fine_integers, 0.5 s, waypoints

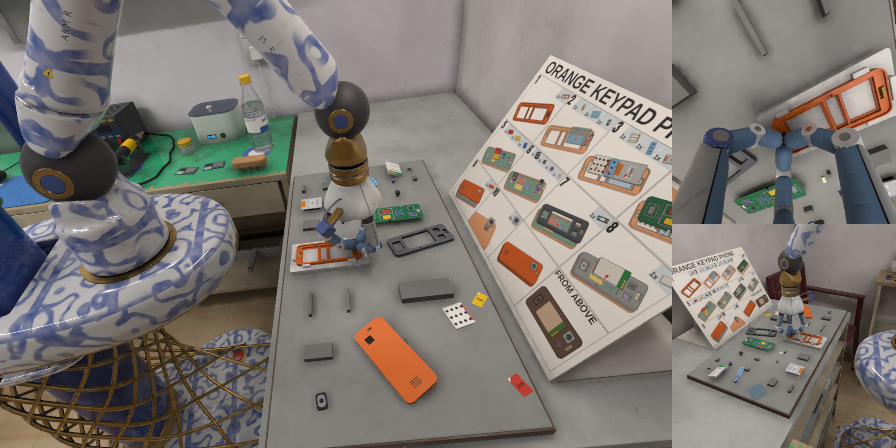R 453 -72 31, 0 0 -100, -36 93 0, 5, tips 0 -11 133, 8 5 133, -10 5 132. Base. Camera 373 -513 453, 8 77 -63, 97 -21 -12
45256,-7151,3095,5748,-30884,-6,509,0,-1105,13273,849,477,13289,-961,502,13235,0,0,0

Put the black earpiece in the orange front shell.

45263,-7153,3102,5746,-30885,-9,979,0,-1377,13292,1097,635,13296,-1214,612,13244,7,-6,0
